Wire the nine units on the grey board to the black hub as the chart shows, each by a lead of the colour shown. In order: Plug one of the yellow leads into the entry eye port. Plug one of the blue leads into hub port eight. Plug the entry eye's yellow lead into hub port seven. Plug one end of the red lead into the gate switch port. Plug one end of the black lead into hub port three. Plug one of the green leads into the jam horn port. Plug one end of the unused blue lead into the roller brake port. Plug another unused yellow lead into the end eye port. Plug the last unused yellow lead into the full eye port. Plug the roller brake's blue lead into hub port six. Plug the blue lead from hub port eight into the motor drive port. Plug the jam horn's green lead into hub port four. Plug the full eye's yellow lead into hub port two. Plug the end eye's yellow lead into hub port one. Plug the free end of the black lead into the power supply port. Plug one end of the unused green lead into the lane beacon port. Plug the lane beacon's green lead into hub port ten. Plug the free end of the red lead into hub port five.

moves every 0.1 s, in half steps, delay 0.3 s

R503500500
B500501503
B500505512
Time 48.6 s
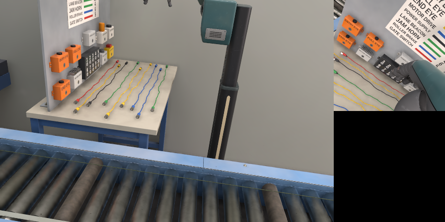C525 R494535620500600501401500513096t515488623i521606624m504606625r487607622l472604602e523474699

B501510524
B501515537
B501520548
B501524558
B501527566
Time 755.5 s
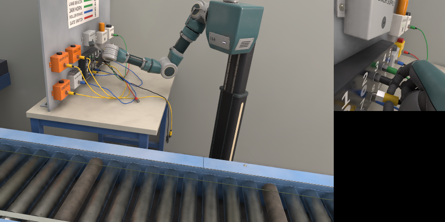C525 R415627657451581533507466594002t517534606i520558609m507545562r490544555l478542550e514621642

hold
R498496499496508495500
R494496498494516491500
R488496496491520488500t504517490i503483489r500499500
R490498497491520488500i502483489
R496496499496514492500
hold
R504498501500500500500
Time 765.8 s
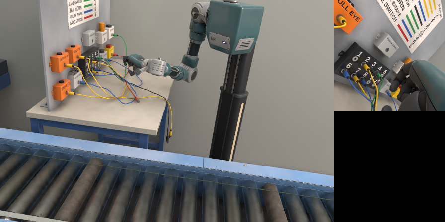C525 R462621620449568553442427537014t517527606i518567608m507544574r490540566l479539560e544629654

R569506442524470495500e520498513
R569506439525470494500e521498506
R571506436525470494500e524500501
R574508436525472494500e522500497
R575508434524472495500
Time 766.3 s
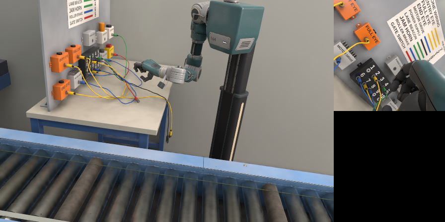C525 R479622605438559551433426504014t517527606i518567608m507544574r490540566l479539560e551628657

R577510433524470495500
R581512433525470497500
R585518434526470495500
R587526436526472495500
R589536442525472497500
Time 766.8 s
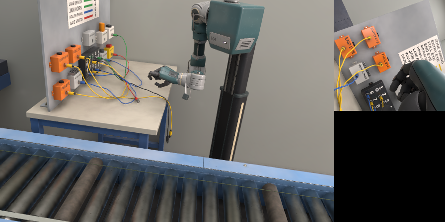C525 R498624588427551546433432470014t517527606i518567608m507544574r490540566l479539560e558628655

R589548452525472497500e523498500
R583564470526472495500
R572580492526472495500
R559592515526472495500
R546598532526472495500
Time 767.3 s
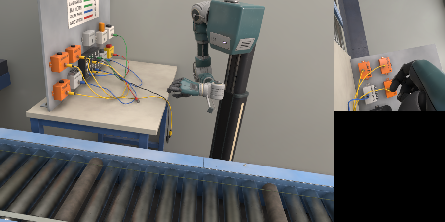C525 R521635574418543538443445439014t517527606i518567608m507544574r490540566l479539560e565628654

R534600541526472495500
R526600545526474495500
R519600547528474496500
R518600549529474495500
R514598551529474495500
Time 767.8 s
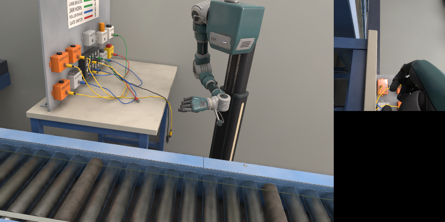C525 R532660582412538527459465416014t517527606i518567608m507544574r490540566l479539560e564625666

R511596551528474493500
R507594550528474493500e469492524
R507594550528474493500e469494517
R503582545524480495500e478498509
R505560534
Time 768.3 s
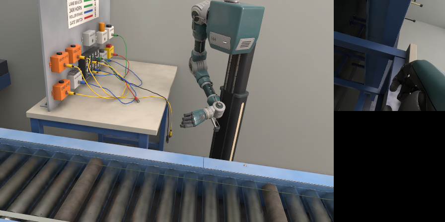C525 R535685595408537515480490403014t517527606i518567608m507544574r490540566l479539560e558623675

R501536518
hold
hold
hold
hold
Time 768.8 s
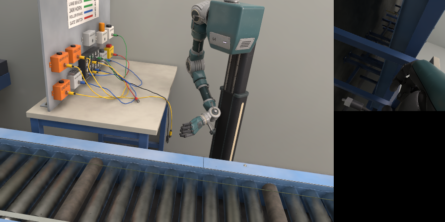C525 R535699602408537511488500401014t517527606i518567608m507544574r490540566l479539560e555623675

hold
R498502499
hold
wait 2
R494508508500494500500i500499500
R486518522502486501500
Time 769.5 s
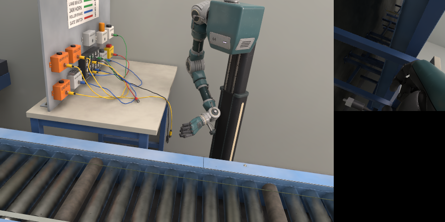C525 R535699602408537511488500401014t517527606i518567608m507544574r490540566l479539560e555623675

R474530538503476502500
R467534543503472502500
R461528538502476501500
R462518524500486500500
R468510509500494500500
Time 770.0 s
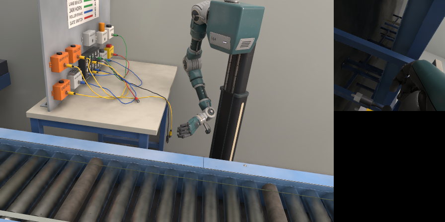C525 R530704609407536498503502400013t517527606i518566608m507544574r490540566l479539560e548621679

R477504500
R485500496
R490498497
hold
hold
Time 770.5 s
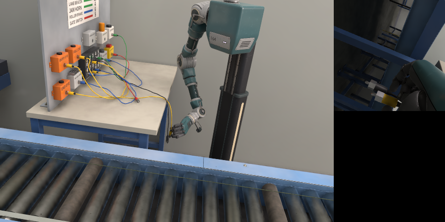C525 R523707611407536492509502400013t517527606i518566608m507544574r490540566l479539560e542620681

R500500500
hold
Rt500503500i500497500
R501500498t500505500i500495500
Ri500495500
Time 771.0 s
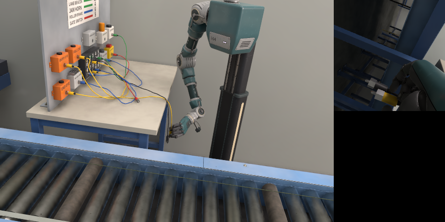C525 R522706611407536492509502400013t517527606i518566608m507544574r490540566l479539560e542619681

R501502498t500503500i500495500
Rt500502500i500495500
R501500498t500502500i500495500
Ri500497500
Rt501502498i501496498r500500499l500500499
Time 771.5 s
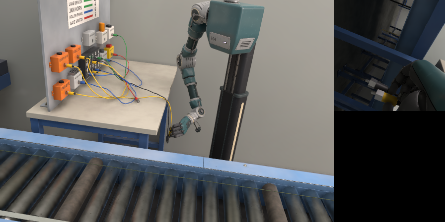C525 R522707611407536492509502400005t517532607i518560608m507544574r490540566l479539560e542620681

Rt501507496i501493495m500500497r500500497l500500497
Rt501510494i502490493l501500497
Rm500500497r500500497
Rt500510496i502489495m500500497r500500497l501501497
Rt500506498i501493497m500500497
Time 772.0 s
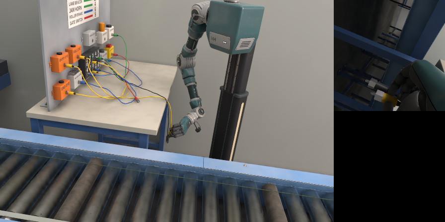C525 R522707611407536492509502400003t518533606i518558608m507544572r490540563l479539557e542620681

Rt500505498i501494497m500500497r500500497l500500498
Rm500500497r500501497l500500498
Rm500500497l500500498
Rm500500497r500501498l500501498
hold
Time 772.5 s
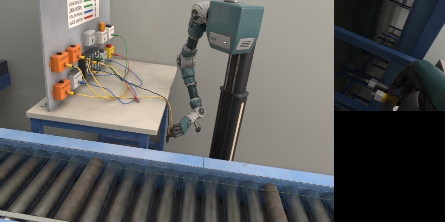C525 R522707611407536492509502400003t518533607i518558609m507544567r490540559l479540554e542620681

Rm500501498r500501498l500501499
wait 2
R510486493t500509495i502490494r499501500
R521468489t501514493i503486491
R529442479496504502500t501515492i503485490l500501500
R528426473492510501500t502517491i504483489
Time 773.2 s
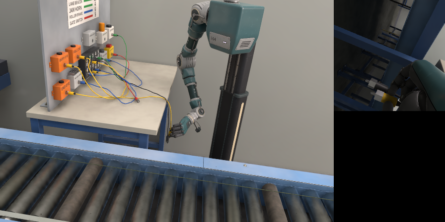C525 R522706611407536492509502400003t518533607i518557609m507545563r490542556l478541551e542619681

R520424470483518502500m500500499r500501499l500501499
R512432471476524502500t502518489i504482487
R506438472473526502500t502521486i505480484
R505438474473528502500t503524484i506477482
R502438474472528504500t502521487i505480485r500501499
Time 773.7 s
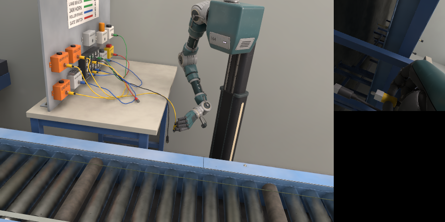C525 R528691606406535497500493400003t518533607i518557609m507545563r490543556l478542551e546618685

R501436473470528503500t502516491i504484489m500501499l500500499
R499434472472528501500t501515491
R497432470473528502500
R495430471473528502500e519512475
R491430473473528502500m500499501r500499501l501500501
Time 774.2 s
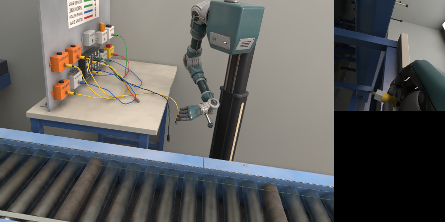C525 R529674600407535512476468408003t518534607i518557609m507546562r490544555l478542550e554620681

R485426473473528502500
R481424473473528502500
R474420475472528504500
R466420479472528504500
R453420486473528502500
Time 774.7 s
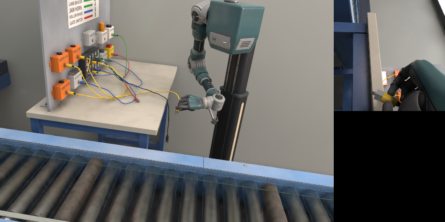C525 R526655593412539526456448427003t518534607i518557609m507545562r490543556l478542551e559623674

R443422492473526502500t501516490i504483488
R433428499473526502500t501515491i504485489e512508471
R422436506473528502500e510508470
R415446516473528502500t501516490i504483488
R409452524473528502500
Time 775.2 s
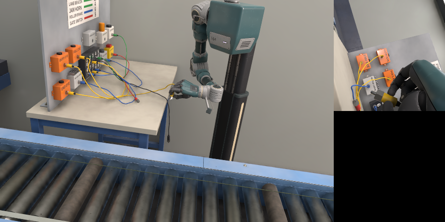C525 R515635590419546536442432455003t518534607i518557609m507545562r490543556l478542551e561626666

R410462529472528501500t501518489i504482487
R413470534472528501500t501516490i504483488
R420476539473528502500t502519488i505480485
R424480543473528502500t502522486i505478483
R429486544473528502500t503525483i506476480e469504484
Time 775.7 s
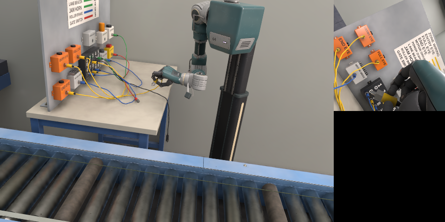C525 R492623596429556543435425490003t518534607i518557609m507545562r490543556l478542551e557628659

R435490546473526502500t504528480i507474477e469502484
R440492545473526502500t504530477i507472474e474502485
R445496546473528502500e477502480
R450498545473528502500e479502479
R455500546474528501500e481502478
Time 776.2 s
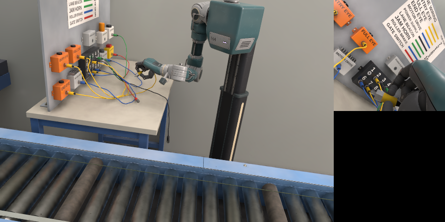C525 R473619608439566544438426524003t518534607i518557609m507545562r490543556l478542551e549629655

R458502546473528499500e481500478
R459504544472528501500
R460504542473528502500
R461504541474528501500
R461504538474528501500t503527479
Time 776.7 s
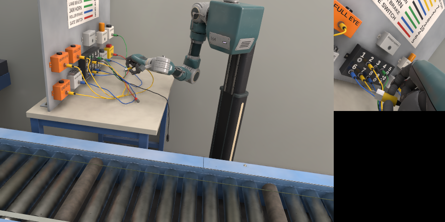C525 R460620620450576541448436557002t518535607i518558609m507545562r490543556l478542551e544629649

R462506536473528502500t502524483i506474479m500501499r500501499l500500499
R461506535473528502500t502520487i505477483
R460504532472528501500t501516490i504481486e460492470
R460504530472528501500t501515491i504482487e455490470
R460506530473528502500
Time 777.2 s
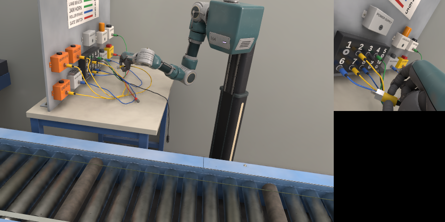C525 R449622630458585532466452581002t518535607i518558609m507546562r490544556l478542550e538628640

R461506528474528501500t501514492i504484489l500500501
R461506525474528501500m500499501
R460506522473528502500t501517490i504481486r500499500
R457508520473528502500t501514492i504484489l501500500
R450508520476524502500
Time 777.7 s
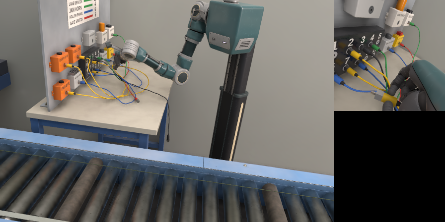C525 R438624638465591520489475596003t518534607i518557609m507546562r490544555l478542550e526625632

R445510519480520500500t501516491i504483487
R456510514487512500500t502519489i505480485
R471506508t502522486i505478482
R484502505
R489500502t501518490i504481486m500501499r500501499
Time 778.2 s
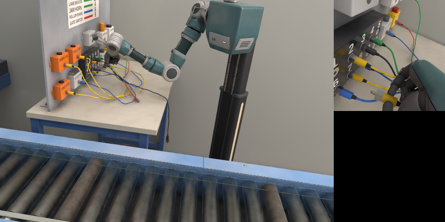C525 R425627643467594507511496599003t518534607i518557609m507545562r490543555l478542550e513618626

R496500499502500501500t500514492i503484489
hold
Rt501514492m500499500r499500500
hold
hold
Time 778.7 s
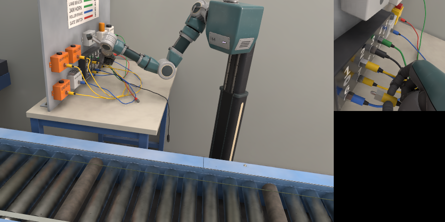C525 R421628644467594507512497599003t517534607i519557609m507546562r490544555l478542550e511617626

hold
R504498501
R504496501
hold
hold
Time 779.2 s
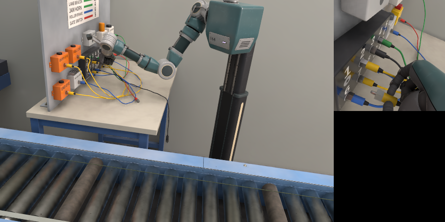C525 R421628644467594507512496599002t517534607i519557609m507545562r489544555l478542550e511617626

hold
hold
hold
hold
hold
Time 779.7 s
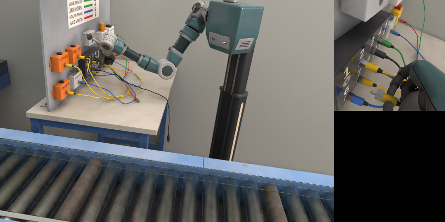C525 R421628644467594507512496599002t517534607i519557609m507545562r489544555l478542550e511617626

hold
hold
hold
hold
hold
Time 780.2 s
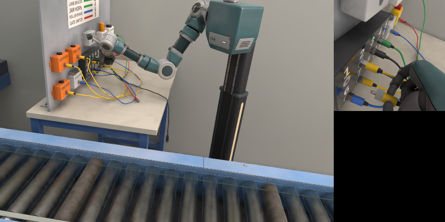C525 R421628644467594507512496599002t517534607i519557609m507545562r489544555l478542550e511617626

hold
hold
hold
hold
hold
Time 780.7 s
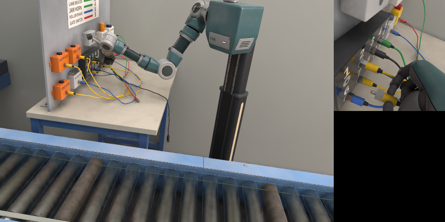C525 R421628644467594507512496599002t517534607i519557609m507545562r489544555l478542550e511617626

hold
R486496502498502499500
R468494503
R455492503498504496500
R459494501498504496500
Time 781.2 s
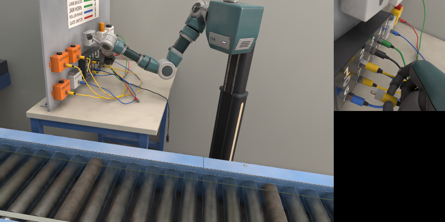C525 R421628644467594507512496599002t517534607i519557609m507545562r489544555l478542550e510617626

R476494502t502514493i503484488m500500501r500500501
hold
hold
hold
hold
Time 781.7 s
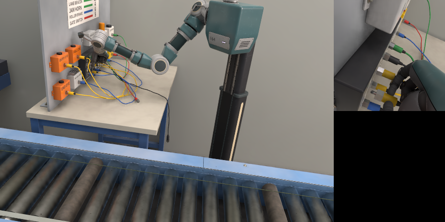C525 R412627645469595507514498599003t518534607i519557609m507545562r489544556l478542550e502611625

hold
R498500499499494502500
R496498499498490503500
R494498501
R494498501
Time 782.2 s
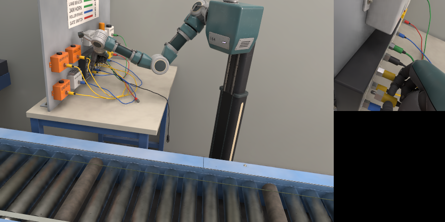C525 R412627644469595506513498599003t518533607i518557608m507545563r490544556l478542550e502611625

R493498500
R491498498
Rt502517490i504482486
R496498499t503520488i505479484
Rt504523486i506477481
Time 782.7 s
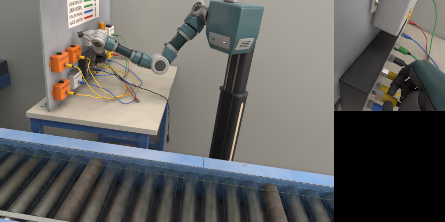C525 R410627645468595504510499599003t518534607i518557608m507545563r490544556l478542550e502611625

Rt504526483i506475478
Rt505530478i508472473
R494498498
R491498498t505529479
R490496500
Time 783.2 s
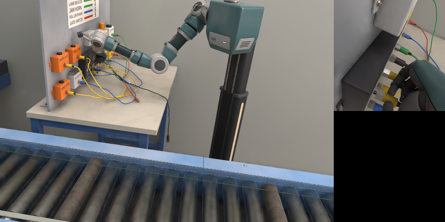C525 R409627645468595504510499599002t517534606i518558608m507545563r490544556l478542550e501611625

R489496502
R486496499
R485496496
R487496497
Rt505526481
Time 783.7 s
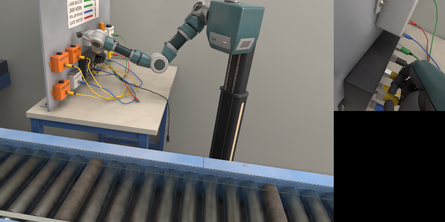C525 R408627644468595504510499599001t516536606i518559608m507545563r490544556l478542550e500610625

R493494500
hold
hold
R498496499t503514492i504481489
R503498500t500499500i500499500
R504498498i500501500
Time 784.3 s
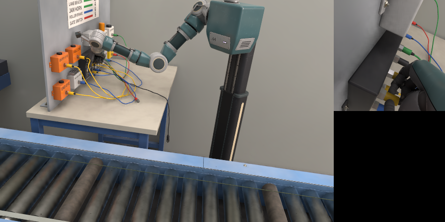C525 R408627644468595504511499599001t516537606i518560608m507545563r490544556l478542550e500609625

Rt500499500i500502500
R504500498t500498500i500502500
R507496498t500497500i500502500
R512490497t500495500i499504499
R517480498t500497500e502504507
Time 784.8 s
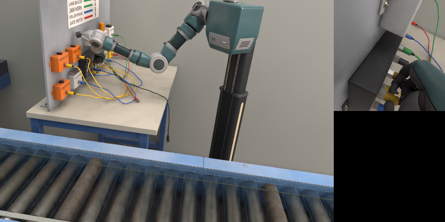C525 R408627644468595504510499599004t516535606i518562609m507545563r490544556l478542550e500610625

R522470497m500500502r500499501l500499501
R524464498t501499500i500499500m500499506r500500503l501497503
R518476499m500498507r500499504l500499504
R508490499m500499507r500498507l501498504
R503498500m499500505l501499505
